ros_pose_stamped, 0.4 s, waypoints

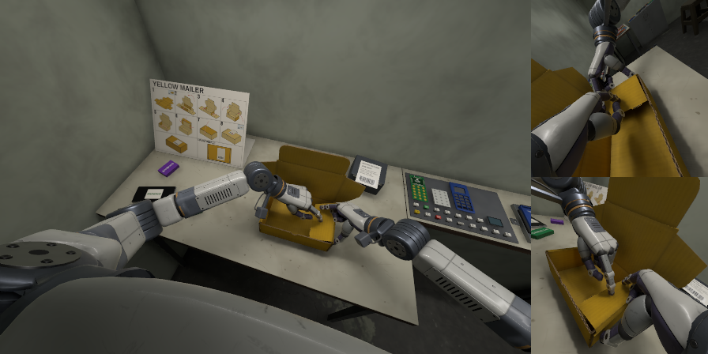R 454 -81 924, -6 40 -92, 84 51 16, 68, tips 17 -8 123, 15 106 124, 6 44 74, -10 40 66, -22 39 59. L 461 10 915, 3 -20 -98, -18 96 -21, 0, tips 32 -78 94, 29 -109 121, 5 -40 64, -10 -38 59, -22 -37 54. Head 18 52. Camera 121 23 1533, 58 19 -79, 31 -95 0
right_pose: {position: {x: 0.4541, y: -0.0813, z: 0.9239}, orientation: {x: -0.466, y: -0.861, z: -0.163, w: 0.126}}
right_gripper: {position: 0.0679}
right_thumb: {thumb_x: 0.0173, thumb_y: -0.0081, thumb_z: 0.1227}
right_index: {index_x: 0.0149, index_y: 0.1059, index_z: 0.1236}
right_middle: {middle_x: 0.0064, middle_y: 0.0436, middle_z: 0.0741}
right_ring: {ring_x: -0.0099, ring_y: 0.0405, ring_z: 0.0660}
right_little: {little_x: -0.0217, little_y: 0.0392, little_z: 0.0594}
left_pose: {position: {x: 0.4606, y: 0.0103, z: 0.9154}, orientation: {x: -0.094, y: 0.990, z: -0.103, w: 0.007}}
left_gripper: {position: 0.0000}
left_thumb: {thumb_x: 0.0324, thumb_y: -0.0782, thumb_z: 0.0941}
left_index: {index_x: 0.0294, index_y: -0.1094, index_z: 0.1212}
left_middle: {middle_x: 0.0053, middle_y: -0.0404, middle_z: 0.0639}
left_ring: {ring_x: -0.0100, ring_y: -0.0378, ring_z: 0.0586}
left_little: {little_x: -0.0222, little_y: -0.0371, little_z: 0.0541}
head: {pan: 0.315, tilt: 0.909}

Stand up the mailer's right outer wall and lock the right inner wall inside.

right_pose: {position: {x: 0.4536, y: -0.0831, z: 0.9279}, orientation: {x: -0.469, y: -0.855, z: -0.195, w: 0.106}}
right_gripper: {position: 0.0668}
right_thumb: {thumb_x: 0.0181, thumb_y: -0.0078, thumb_z: 0.1229}
right_index: {index_x: 0.0148, index_y: 0.1058, index_z: 0.1239}
right_middle: {middle_x: 0.0056, middle_y: 0.0436, middle_z: 0.0751}
right_ring: {ring_x: -0.0100, ring_y: 0.0408, ring_z: 0.0662}
right_little: {little_x: -0.0206, little_y: 0.0391, little_z: 0.0590}
left_pose: {position: {x: 0.4601, y: 0.0072, z: 0.8999}, orientation: {x: -0.094, y: 0.990, z: -0.103, w: 0.007}}
left_gripper: {position: 0.0004}
left_thumb: {thumb_x: 0.0323, thumb_y: -0.0783, thumb_z: 0.0940}
left_index: {index_x: 0.0283, index_y: -0.1094, index_z: 0.1212}
left_middle: {middle_x: 0.0053, middle_y: -0.0400, middle_z: 0.0643}
left_ring: {ring_x: -0.0101, ring_y: -0.0380, ring_z: 0.0582}
left_little: {little_x: -0.0220, little_y: -0.0372, little_z: 0.0540}
